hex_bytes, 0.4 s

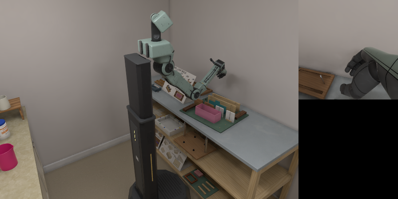R 590 796 1942, -28 81 52, 88 0 48, 37, tips 19 28 148, 27 84 150, 5 84 149, -16 84 145. Base. Camera 1080, -2 47 88, 100 5 0

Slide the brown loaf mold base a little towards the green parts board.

C40A4EAB48308F17D3AEC800800800800800800800800800800800800800800800
